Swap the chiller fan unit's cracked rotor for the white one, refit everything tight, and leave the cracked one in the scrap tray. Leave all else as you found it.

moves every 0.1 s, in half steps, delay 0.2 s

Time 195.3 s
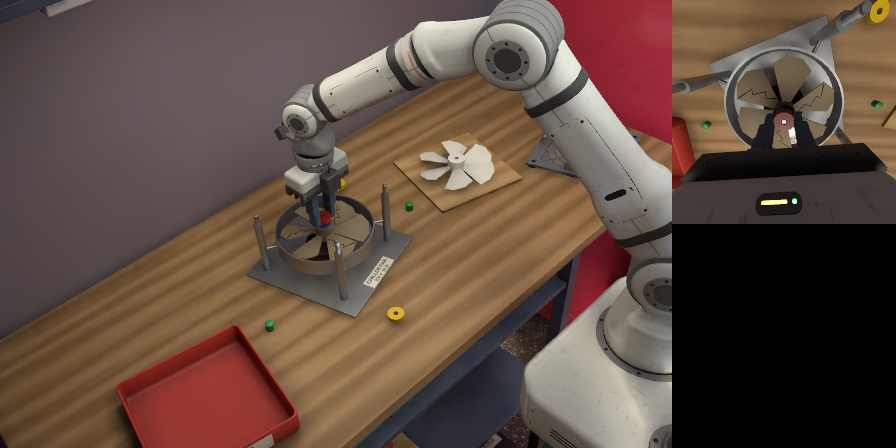C542 R470711486500600500545500589027e544609450

R503500497500384500500
R503500497500384500500
R503500497500382500500
R504500499500382500500
R504500499500384500500
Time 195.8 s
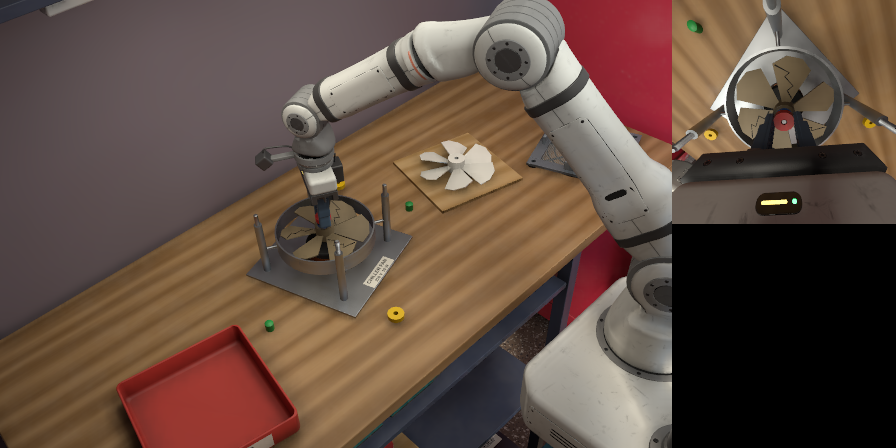C542 R470711486500600500446500584027e544609450

R504500499500384500500
R502500499500384500500
R502500499500382500500
R502500499502384499500
R502500499502384499500
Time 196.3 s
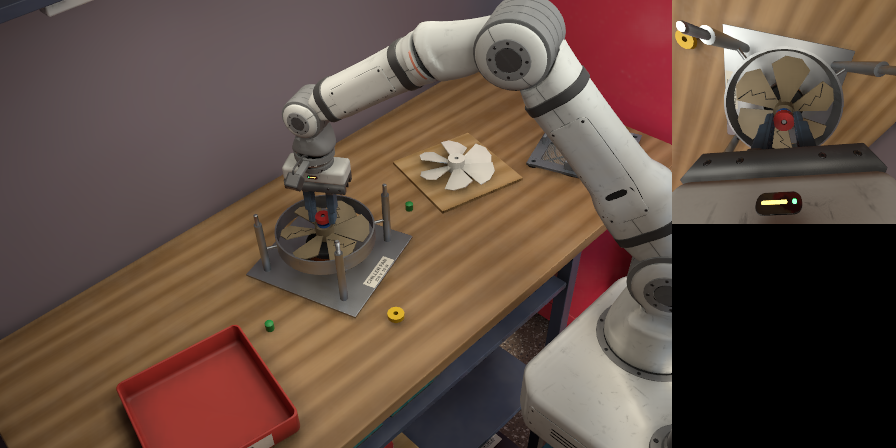C542 R470711486500600500400500495027e544609450

R502500499500384500500
R502500499500392500500
R500500500500432500500
R499500498500472500500
hold
